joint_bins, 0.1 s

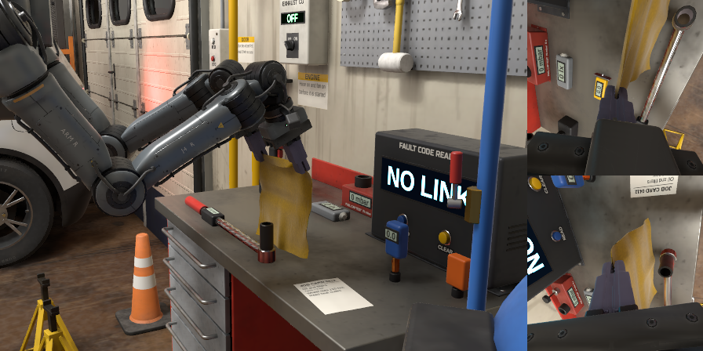R joints 29 -9 0 99 -19 -104 -80, 615 -156 238, 42 7 -91, -89 -15 -42, 3. L joints 32 -5 -28 95 -13 -107 -40, 582 35 230, 41 7 -91, -90 -16 -42, 3. Torso joints 547. Base. Camera 180 -1297 493, 29 93 -22, 96 -29 0

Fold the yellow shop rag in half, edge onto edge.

128 128 128 128 128 128 128 1 128 128 128 128 128 128 128 16 128 128 128 128
